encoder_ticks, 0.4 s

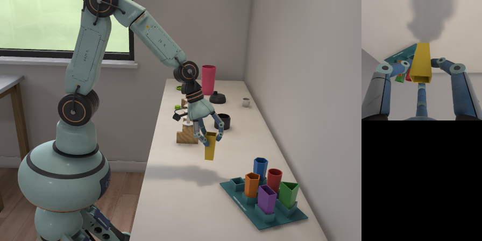R joints 1 2 125 -25 22 -29, 441 -51 154, 39 -17 -91, 62 77 12, 35, tips 0 -26 146, 24 13 146, -20 12 145. Torso joints 252. Base. Camera 347 -1156 673, -1 93 -38, 100 3 3
2062,2072,3473,1763,2302,1714,35,0,-26,146,24,13,146,-20,12,145,252,0,0,2048

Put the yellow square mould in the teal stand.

2183,2128,3349,2168,2338,1058,21,0,-18,143,15,4,142,-16,10,144,252,0,0,2048
